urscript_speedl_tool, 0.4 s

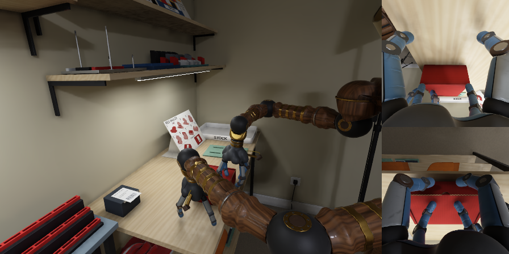R 183 552 932, -9 99 4, -92 -7 -37, 74, tips 0 -48 179, 48 0 179, 0 46 178, -48 -1 178. L 26 579 787, 17 91 38, -90 30 -32, 184, tips 0 102 179, 102 0 179, 0 -101 179, -102 0 179. Base. Camera 1439, -1 29 96, 100 4 0

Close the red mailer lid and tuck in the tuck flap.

speedl(in_tool([-0.014, 0.011, -0.112, 0.01, 0.01, -0.07]), a=5) # right
rq_move(188) # right
set_thumb([0.000, 0.031, 0.000]) # right
set_index([-0.035, 0.000, 0.000]) # right
set_middle([0.002, -0.038, -0.002]) # right
set_ring([0.029, -0.001, 0.000]) # right
speedl(in_tool([-0.012, -0.010, -0.065, 0.00, 0.00, 0.00]), a=5) # left
rq_move(30) # left
set_thumb([0.000, -0.031, 0.001]) # left
set_index([-0.032, 0.000, 0.001]) # left
set_middle([-0.008, -0.043, -0.009]) # left
set_ring([-0.012, 0.000, -0.005]) # left
set_base([0.000, 0.000, 0.000])
